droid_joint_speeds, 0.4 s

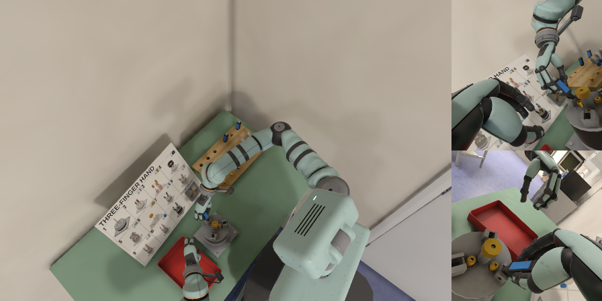R joints 75 50 -76 101 116 -54 -10, 436 -40 945, -10 3 -99, 12 99 2, 13, tips 12 27 104, 20 53 105, 5 53 105. L joints 63 73 -84 140 5 -46 115, 390 86 978, 23 -46 -86, -79 42 -44, 24, tips 13 -21 104, 18 -58 105, 4 -58 105. Torso joints 283. Base. Camera 131 259 2086, 30 -44 -85, -84 -54 -1

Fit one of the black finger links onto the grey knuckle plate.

[0.00, 0.07, -0.07, 0.25, -0.53, 0.20, 0.24, 1.00, 0.000, 0.000, 0.000, 0.000, 0.000, 0.000, 0.000, 0.000, 0.000, 0.00, 0.00, 0.00, 0.00, 0.00, 0.01, 0.00, 0.70, 0.000, 0.000, 0.000, 0.000, 0.000, 0.000, 0.000, 0.000, 0.000, 0.000, 0.000, 0.000, 0.000]
